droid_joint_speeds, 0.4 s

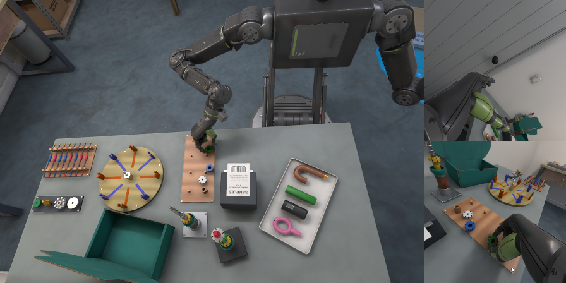R joints 6 66 -10 135 27 -96 113, 411 -372 29, 38 17 -91, 39 -92 -1, 12, tips 14 27 124, 15 64 126, 7 43 65, -10 41 58, -22 41 52. L joints 17 26 56 127 85 -89 76, 379 365 287, 48 -87 8, -88 -47 12, 96, tips 15 12 123, 21 -106 124, 4 -106 125, -13 -107 122, -28 -104 102. Torso joints 270. Base. Camera 798 -166 878, -43 -20 -88, -12 98 -17

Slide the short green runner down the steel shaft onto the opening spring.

[0.55, -0.05, -0.05, -0.13, 0.29, -0.24, -0.29, 1.00, 0.000, 0.000, 0.000, 0.000, 0.000, 0.000, 0.000, 0.003, -0.001, 0.000, 0.004, -0.002, 0.000, 0.000, 0.000, 0.00, 0.00, 0.00, 0.00, 0.00, 0.00, 0.00, 0.00, 0.000, 0.000, 0.000, 0.000, 0.000, 0.000, 0.000, 0.000, 0.000, 0.000, 0.000, 0.000, 0.000, 0.000, 0.000, 0.000, 0.000, 0.000, 0.000]
